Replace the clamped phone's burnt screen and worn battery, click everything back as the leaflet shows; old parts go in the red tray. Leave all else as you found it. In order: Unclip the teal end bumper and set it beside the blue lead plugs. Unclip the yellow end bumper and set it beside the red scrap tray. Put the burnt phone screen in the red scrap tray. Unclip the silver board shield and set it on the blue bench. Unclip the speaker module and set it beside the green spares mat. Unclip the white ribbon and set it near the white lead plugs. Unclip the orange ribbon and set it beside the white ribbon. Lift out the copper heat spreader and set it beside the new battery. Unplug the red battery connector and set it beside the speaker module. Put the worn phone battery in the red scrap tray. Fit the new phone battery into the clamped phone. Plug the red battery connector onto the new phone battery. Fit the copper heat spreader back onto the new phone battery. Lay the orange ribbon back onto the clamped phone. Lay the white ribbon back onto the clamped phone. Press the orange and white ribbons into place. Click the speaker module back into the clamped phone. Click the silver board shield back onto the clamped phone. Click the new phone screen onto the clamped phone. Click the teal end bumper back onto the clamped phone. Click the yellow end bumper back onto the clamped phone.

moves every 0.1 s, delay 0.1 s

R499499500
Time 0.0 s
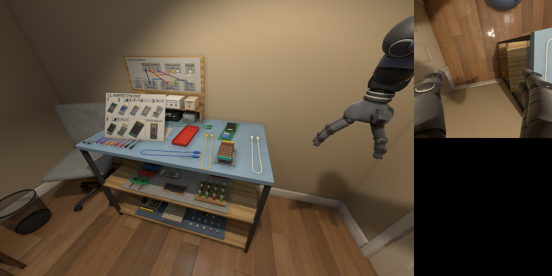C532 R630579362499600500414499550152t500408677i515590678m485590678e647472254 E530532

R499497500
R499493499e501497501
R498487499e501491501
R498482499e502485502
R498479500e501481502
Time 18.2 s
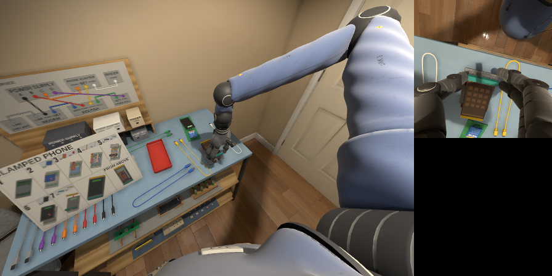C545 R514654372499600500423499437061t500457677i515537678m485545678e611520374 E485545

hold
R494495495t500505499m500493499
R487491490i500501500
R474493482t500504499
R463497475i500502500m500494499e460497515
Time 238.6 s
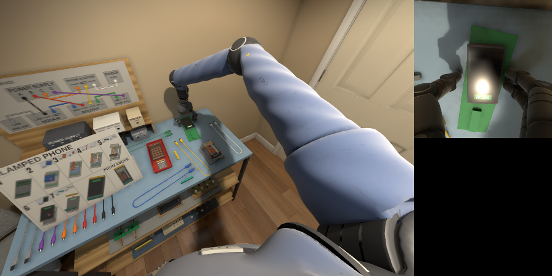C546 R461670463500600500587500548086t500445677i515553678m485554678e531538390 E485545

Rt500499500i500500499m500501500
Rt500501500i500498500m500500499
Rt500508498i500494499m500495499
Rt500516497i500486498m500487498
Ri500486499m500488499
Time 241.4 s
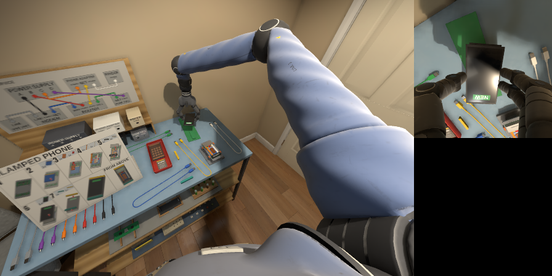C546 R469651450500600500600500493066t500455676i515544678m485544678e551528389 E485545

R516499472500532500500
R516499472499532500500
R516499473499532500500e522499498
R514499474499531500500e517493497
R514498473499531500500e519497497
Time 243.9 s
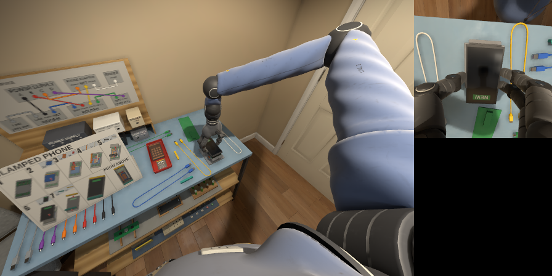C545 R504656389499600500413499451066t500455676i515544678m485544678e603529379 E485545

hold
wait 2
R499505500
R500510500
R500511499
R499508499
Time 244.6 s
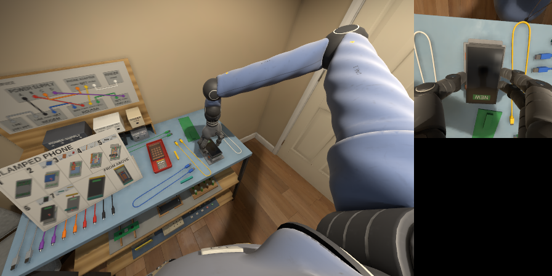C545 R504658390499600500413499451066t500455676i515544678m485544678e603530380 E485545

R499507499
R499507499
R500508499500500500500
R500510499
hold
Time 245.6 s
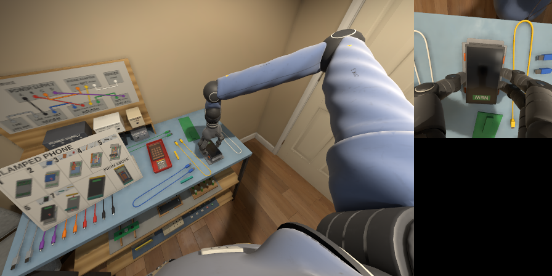C545 R504660390499600499413498451066t500455676i515544677m485544677e603533381 E485545

hold
R499497499
Ri500482497
R499497499
Rt500516497i500487498m500486498
R499498499t500506500i500495500m500495500
R499499499t500499500i500501500m500501500
Rt500498500i500502500m500502500
R500498499t500497500i500503500m500503500
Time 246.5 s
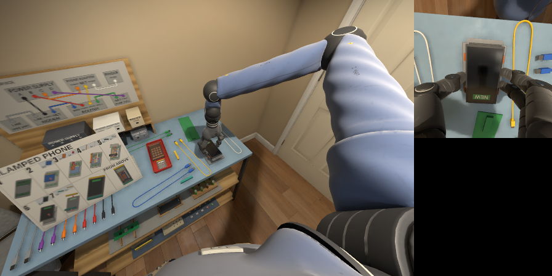C545 R504660390499600499413499451069t500453676i515545678m485545678e603531380 E485545

R500493499t500497500i500504500m500504500
R498486497t500491500i500509500m500509500
R493480490500499500500
R487478481500498500500
R479485470500497500500e483490504
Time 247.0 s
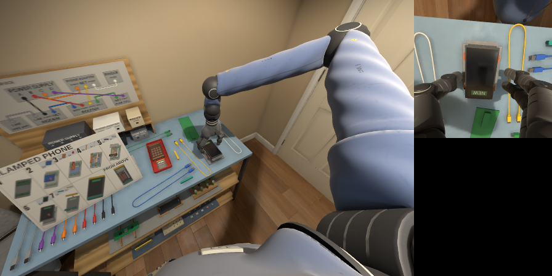C545 R503654387499600500414498450087t500444676i515554678m485554678e603529380 E485545

R473494462500496499500
R470499457500496499500
R469499456500496500500
R469499455500496500500
R470499456500496500500e460499509
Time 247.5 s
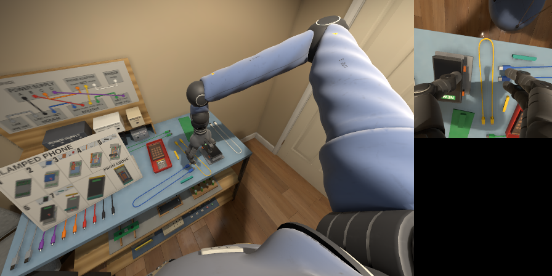C545 R489652368499600500417500444089t500444676i515555678m485555678e589525384 E485545

R470500456499495500500e458499508
R470502457499495500500e459503508
R473512462499496500500e460512508
R479522469500497500500
R488525481
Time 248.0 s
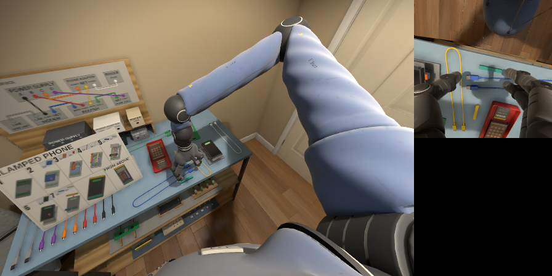C545 R475656347500600500422500438089t500444676i515555678m485555678e565526389 E485545

R495520491
R499511497
hold
hold
hold
R499506500
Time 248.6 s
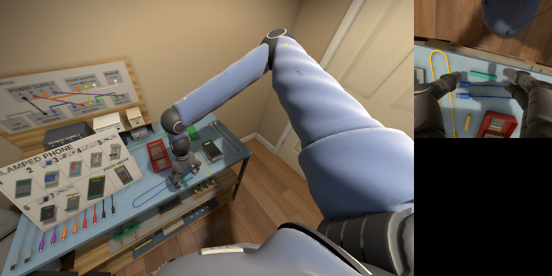C545 R472663344500600500422500437089t500444676i515555678m485555678e557534391 E485545

R499513500500499500500
R500514499
R500510499
R500508499
R499507499
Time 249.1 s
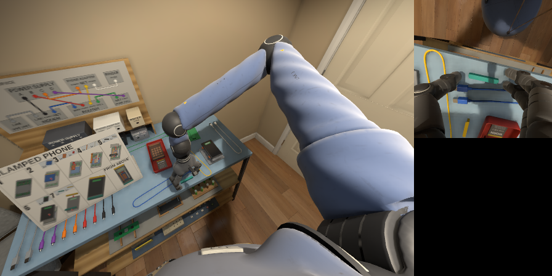C545 R473668344500600500423500437089t500444676i515555678m485555678e557538392 E485545

R499504499
hold
R499500499500500500500
hold
Rt500505500i500495500m500496500
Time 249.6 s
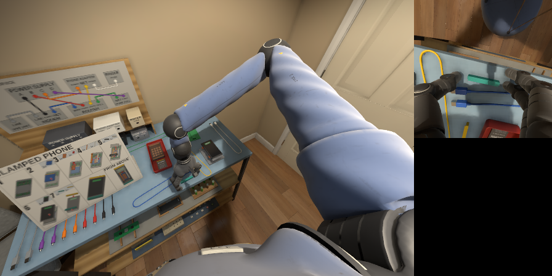C545 R473670344500600500423499437089t500444676i515555678m485555678e557540392 E485545

Rt500513500i500487500m500488500
R500499499m500488500
R500499499t500512500i500488500m500488500
Rt500512500i500488500m500488500
Rt500501500i500501500m500499500
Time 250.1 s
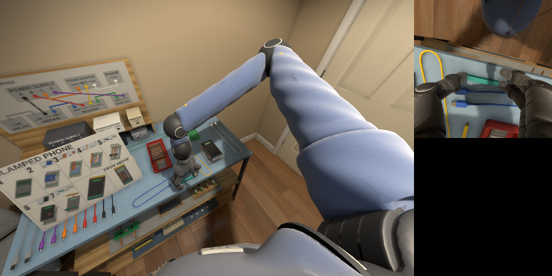C545 R473670344499600499423499437066t500455676i515543678m485545678e558540392 E485545

Rt500502499i500501500m500496500
Rt500503499
Rt500506499i500498500m500493499
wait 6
R499496499e502495500
R499491499
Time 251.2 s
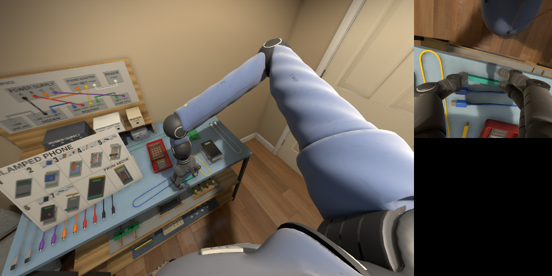C545 R473670344500600499423499437063t500457676i515539678m485546678e557540392 E485545

R499486499
R500485498
R500489498
hold
hold
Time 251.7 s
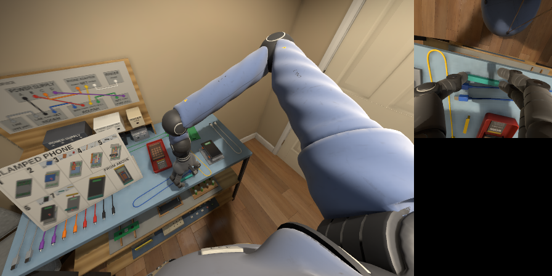C545 R473665344500600500423499437063t500457676i515539678m485546678e558536391 E485545

hold
R500491500
R502481501
R510471506
R520469513e538476493
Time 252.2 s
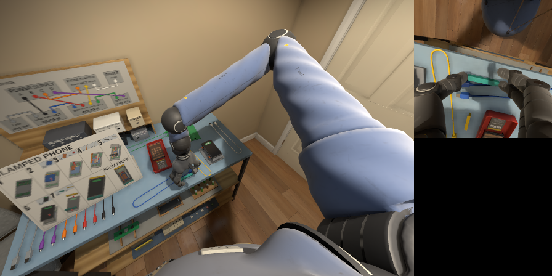C545 R473661344500600500423500437063t500457676i515539678m485546678e559533391 E485545

R531477521e550481491
R538488526e557492490
R541496528e561500489
R542498529e558502486
R542499529e556501484
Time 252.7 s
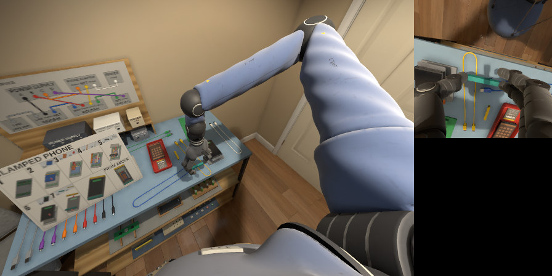C545 R489652355499600499423499437063t500457676i515539678m485546678e583525386 E485545

R542498528
R540498527
R537500525
R527504518
R515508510
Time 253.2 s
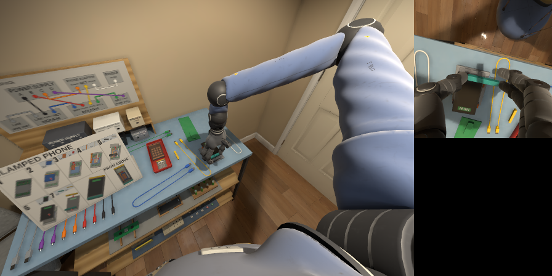C545 R510652370499600499423499437063t500457676i515539678m485546678e610527376 E485545

R505506503e506502498
R501502500e502500499
hold
hold
R499502499
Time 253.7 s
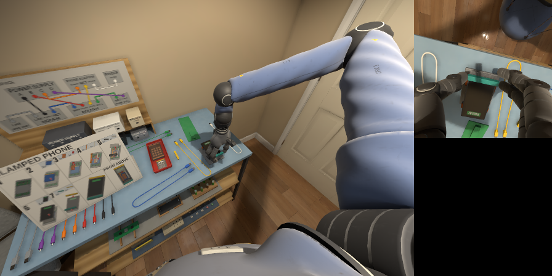C545 R515655373499600500423499437063t500457676i515539678m485546678e614528375 E485545

R499507498t500504500m500494500
R499508498
R500506498m500495500
R500504498t500503499m500494499
R500503499
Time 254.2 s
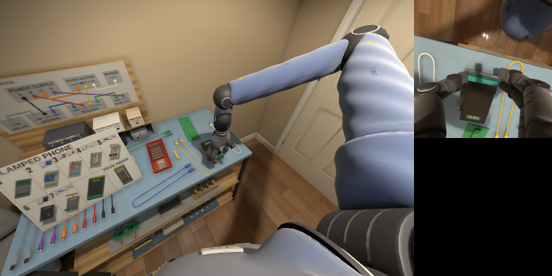C545 R515658372499600500423499437063t500457677i515539678m485546678e613530375 E485545

R499501499i500501500
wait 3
Rt500502500m500497500
Rt500499500m500499500
Rt500498500i500501500m500502500
Rt500497500i500503500m500503500
Rt500496500i500505500m500504500
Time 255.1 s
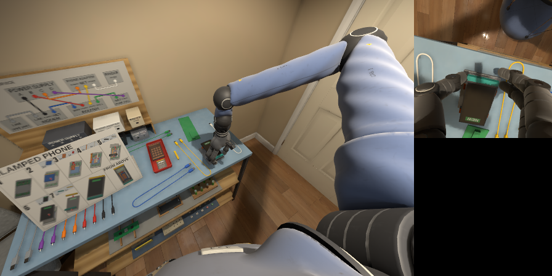C545 R515659372499600500423499437066t500454676i515540678m485547678e613531376 E485545

Rt500493500i500511500m500508500
Rt500492500i500511500m500506500
Rm500503500
hold
hold
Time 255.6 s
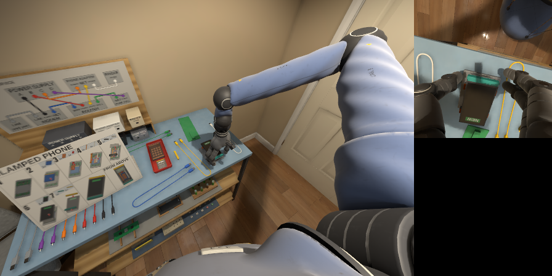C545 R515659372499600500423499437085t500445676i515552678m485553678e613531376 E485545

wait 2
R500495499
R500490499
R497486498
R493485496500502499500
R484489492500506499500e485492506
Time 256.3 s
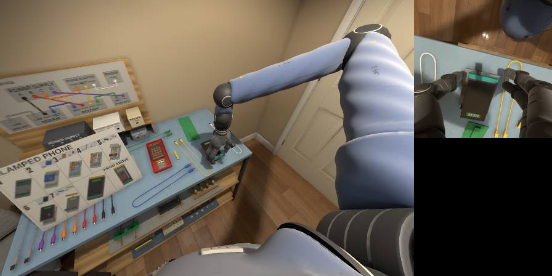C545 R514655372499600500422499437085t500445676i515553678m485553678e613529375 E485545

R472495488500510500500e472494511
R467498486500511500500e468500514
R472499488500509500500e473503511
R482499492500506500500
hold
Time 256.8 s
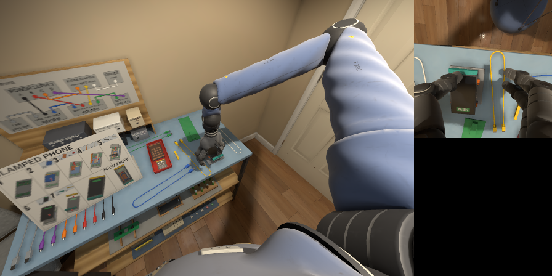C545 R502654367500600500413500450085t500445676i515553678m485553678e600527381 E485545

R498498498
hold
hold
R500504499
R500509499
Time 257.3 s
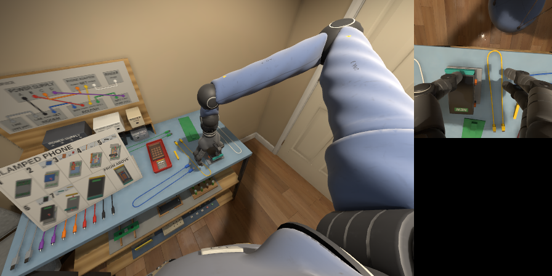C545 R501654367500600500413500451085t500445676i515553678m485553678e598527381 E485545

R500511499
R499509499
R499508498
R499510498
R500510499t500500501
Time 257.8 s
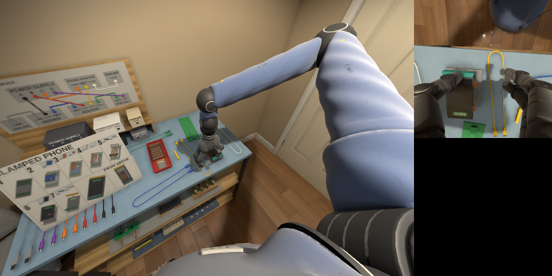C545 R501658367502600501413502451086t500444676i515553678m485553678e596529383 E485545

R501508499
R501502499
R500495499t500500502
R500489499
R500485498e515494494
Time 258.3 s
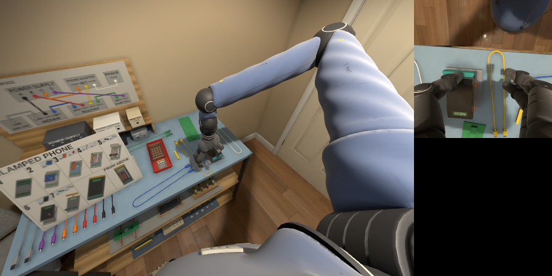C545 R501657367502600501413502451085t500445677i515553678m485553678e595529383 E485545

R499488497t500500499e509493496
Rt500500499
R499499499
hold
hold
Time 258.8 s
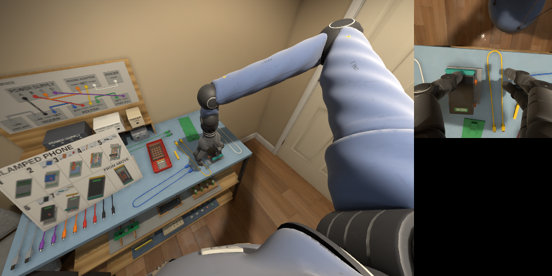C545 R501654367500600500413500451085t500445677i515553678m485553678e598527382 E485545

hold
R494495500500496500500
R487493503500491500500
R475494507500482500500
R464497511500475500500
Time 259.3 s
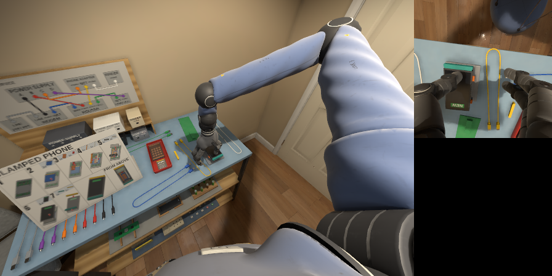C545 R498652368500600500418500443085t500445677i515553678m485553678e596526382 E485545

R458498513500470500500e461495509
R456499514500468500500
R456498514501467500500
R457498514501467500500
R457499514501467500500e460496505
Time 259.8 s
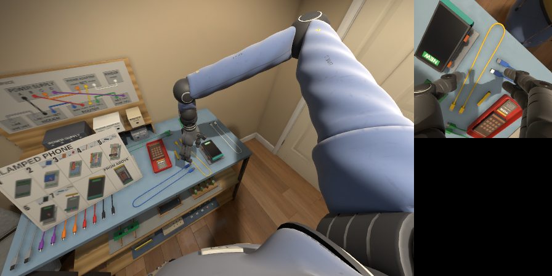C545 R477652376500600499461500408085t500445677i515553678m485553678e576523387 E485545

R457499514500468500500e459495503
R457499513500468500500e460495502
R459502513500468501500e463499501
R465510511501472501500e466504501
R472519509501478501500
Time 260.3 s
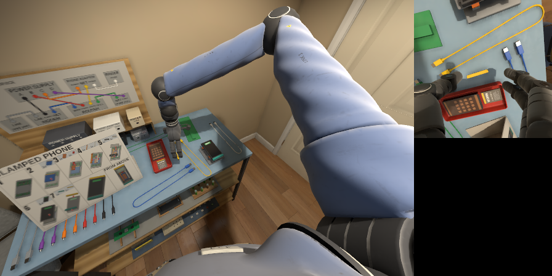C545 R455653384500600499518499402085t500445677i515553678m485553678e554521388 E485545

R483523505501487500500
R491522502
R497513499
R500504498
hold
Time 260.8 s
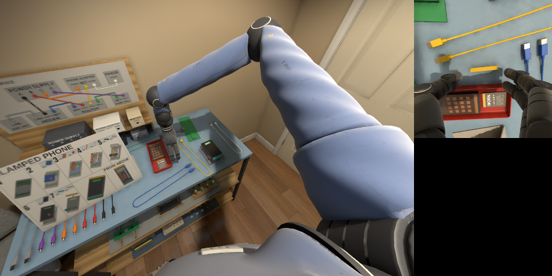C545 R449663386501600499533499406085t500445677i515553678m485553678e543526389 E485545

hold
R498506499
R498513499
R499515499
R499511499
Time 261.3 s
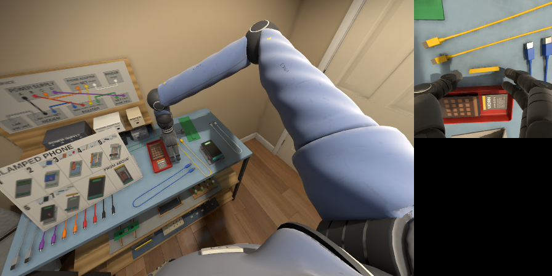C545 R449666386501600500533500406085t500445677i515553678m485553678e543528390 E485545

R499508499
R499506499
R499503499
hold
hold
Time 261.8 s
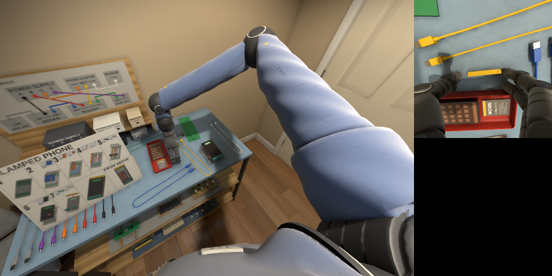C545 R448670386500600500533500406085t500445677i515553678m485553678e542532390 E485545

Rt500504500i500495500m500496500
Rt500512500i500488500m500488500
Rt500512500i500488500m500488500
Rt500512500i500488500m500488500
Rt500499500i500501500m500488500
Rt500502500i500498500m500500499
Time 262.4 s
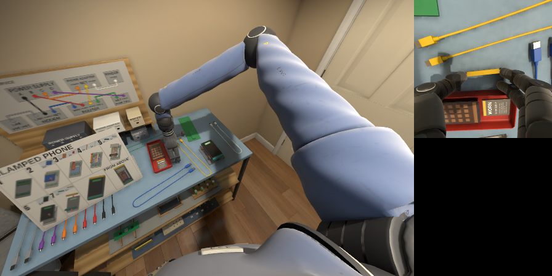C545 R448670386500600500533500406064t500455677i515544678m485540678e542532390 E485545

Rt500505499i500495499m500502499
hold
Rt500506499i500493499m500499500
hold
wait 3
R500496499
